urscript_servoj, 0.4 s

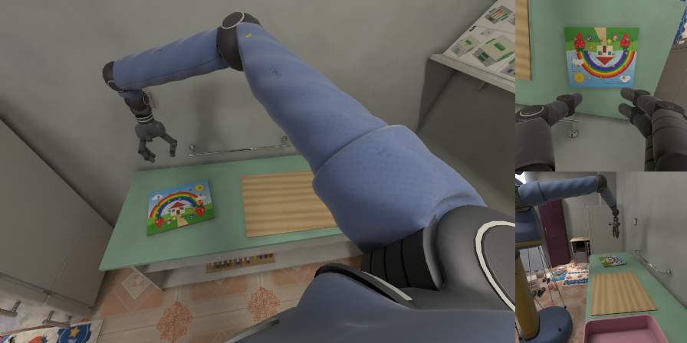R joints 101 10 -116 66 -72 19 73, 945 -24 309, 1 0 -100, 28 96 0, 63, tips 0 -44 177, 15 42 179, -15 42 178. Torso joints 824. Base. Head -31 45. Camera 130 -45 902, 60 -36 -71, -51 -86 0
servoj([1.7639, 0.1730, -2.0315, 1.1537, -1.2506, 0.3318, 1.2722])
rq_move(149)
set_thumb([0.000, -0.044, 0.177])
set_index([0.015, 0.042, 0.179])
set_middle([-0.015, 0.042, 0.178])
set_torso([0.824])
set_base([0.000, 0.000, 0.0000])
set_head([-0.5370, 0.7863])

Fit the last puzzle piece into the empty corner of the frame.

servoj([1.7625, 0.1673, -2.0326, 1.1421, -1.2519, 0.3356, 1.2667])
rq_move(148)
set_middle([-0.015, 0.043, 0.178])
set_base([0.000, 0.000, 0.0001])
